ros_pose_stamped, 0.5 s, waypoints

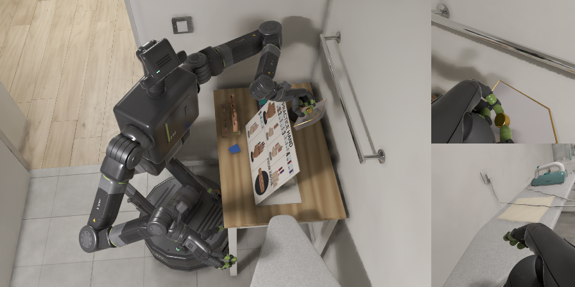R 448 -282 294, 56 64 -52, 78 -62 8, 96, tips 15 -12 123, 21 106 124, 4 106 125, -13 107 122, -28 104 102. L 469 298 349, 72 -13 -69, -19 -98 -2, 6, tips 18 -31 106, 18 -61 108, 6 -45 63, -11 -43 56, -22 -42 51. Base. Camera 711 -667 1525, -33 47 -82, 85 52 -5
right_pose: {position: {x: 0.4479, y: -0.2822, z: 0.2941}, orientation: {x: -0.775, y: -0.399, z: -0.455, w: 0.180}}
right_gripper: {position: 0.0960}
right_thumb: {thumb_x: 0.0150, thumb_y: -0.0120, thumb_z: 0.1231}
right_index: {index_x: 0.0211, index_y: 0.1056, index_z: 0.1242}
right_middle: {middle_x: 0.0040, middle_y: 0.1063, middle_z: 0.1253}
right_ring: {ring_x: -0.0125, ring_y: 0.1067, ring_z: 0.1216}
right_little: {little_x: -0.0281, little_y: 0.1044, little_z: 0.1022}
left_pose: {position: {x: 0.4693, y: 0.2981, z: 0.3487}, orientation: {x: 0.913, y: -0.091, z: 0.396, w: 0.030}}
left_gripper: {position: 0.0064}
left_thumb: {thumb_x: 0.0179, thumb_y: -0.0313, thumb_z: 0.1064}
left_index: {index_x: 0.0181, index_y: -0.0609, index_z: 0.1081}
left_middle: {middle_x: 0.0062, middle_y: -0.0446, middle_z: 0.0629}
left_ring: {ring_x: -0.0105, ring_y: -0.0425, ring_z: 0.0560}
left_little: {little_x: -0.0221, little_y: -0.0417, little_z: 0.0514}
base: {forward: 0.0000, left: 0.0000, turn_left: 0.000}

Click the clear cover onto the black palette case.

right_pose: {position: {x: 0.4481, y: -0.2828, z: 0.2938}, orientation: {x: -0.775, y: -0.399, z: -0.455, w: 0.181}}
left_pose: {position: {x: 0.4686, y: 0.2974, z: 0.3494}, orientation: {x: 0.913, y: -0.091, z: 0.396, w: 0.030}}
left_gripper: {position: 0.0000}
left_thumb: {thumb_x: 0.0187, thumb_y: -0.0401, thumb_z: 0.1022}
left_index: {index_x: 0.0201, index_y: -0.0499, index_z: 0.1026}
left_middle: {middle_x: 0.0063, middle_y: -0.0446, middle_z: 0.0629}
left_ring: {ring_x: -0.0098, ring_y: -0.0421, ring_z: 0.0564}
left_little: {little_x: -0.0209, little_y: -0.0399, little_z: 0.0530}
base: {forward: -0.0154, left: -0.0917, turn_left: 0.282}
